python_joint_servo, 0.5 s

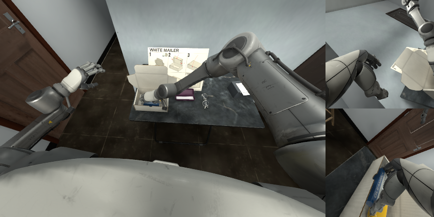R joints 90 12 -129 78 -35 -7 115, 554 163 52, 33 2 -95, -6 100 0, 104, tips 8 -13 132, 25 115 134, 7 108 136, -11 108 132. L joints -24 58 4 118 -21 15 59, 506 408 293, 77 -23 -59, -43 49 -76, 78, tips 11 -4 134, 25 -98 136, 6 -98 135, -11 -99 131. Torso joints 767. Base. Camera 123 14 701, 52 8 -85, 16 -99 0
right.servo_j([1.577, 0.207, -2.243, 1.365, -0.615, -0.119, 2.009])
right.gripper.move(0.104)
right.move_thumb(0.008, -0.013, 0.132)
right.move_index(0.025, 0.115, 0.134)
right.move_middle(0.007, 0.108, 0.136)
right.move_ring(-0.011, 0.108, 0.132)
left.servo_j([-0.419, 1.010, 0.071, 2.055, -0.362, 0.258, 1.032])
left.gripper.move(0.078)
left.move_thumb(0.011, -0.004, 0.134)
left.move_index(0.025, -0.098, 0.136)
left.move_middle(0.006, -0.098, 0.135)
left.move_ring(-0.011, -0.099, 0.131)
torso.move(0.767)
base.move(0.000, 0.000, 0.000)

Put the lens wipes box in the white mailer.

right.servo_j([1.517, 0.193, -2.235, 1.305, -0.640, -0.128, 1.968])
right.gripper.move(0.095)
right.move_thumb(0.008, -0.014, 0.132)
right.move_index(0.025, 0.114, 0.134)
right.move_middle(0.007, 0.107, 0.136)
right.move_ring(-0.011, 0.108, 0.133)
left.servo_j([-0.415, 1.010, 0.068, 2.053, -0.362, 0.258, 1.032])
left.move_thumb(0.011, -0.003, 0.133)
left.move_ring(-0.011, -0.098, 0.131)
